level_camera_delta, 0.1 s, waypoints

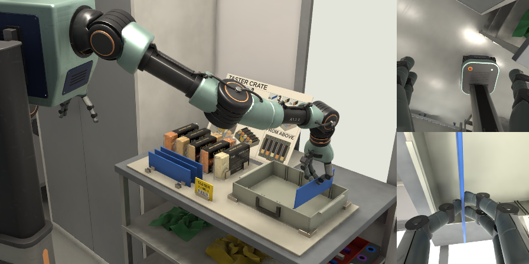R 367 714 1284, 8 97 21, -72 -9 69, 0, tips 0 -8 144, 12 7 146, -12 7 146. L -461 683 1720, -1 100 -1, 93 0 -36, 126, tips 0 75 145, 12 -74 147, -12 -74 147. Base. Camera 843, 0 40 92, 100 -1 0

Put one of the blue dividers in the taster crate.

R497510496502500498501t500523487i500481490m500479489 L500500500501500499500 B500500500
